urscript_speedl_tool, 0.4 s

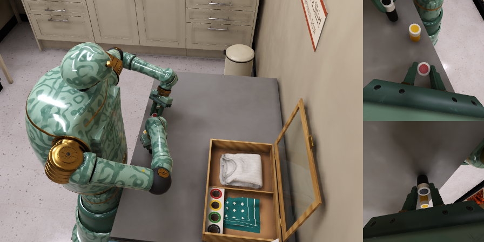R -150 1203 1000, -17 94 30, -88 -2 -47, 31. L -147 1205 1198, -35 85 -39, -74 0 67, 31. Base. Camera 1261, -1 72 69, 100 1 0

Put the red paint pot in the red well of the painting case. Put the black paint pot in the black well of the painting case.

speedl(in_tool([-0.001, -0.001, -0.107, 0.03, 0.00, 0.07]), a=5) # right
rq_move(193) # right
speedl(in_tool([0.064, -0.041, -0.084, 0.05, -0.01, -0.07]), a=5) # left
rq_move(195) # left
set_base([0.000, 0.000, 0.000])
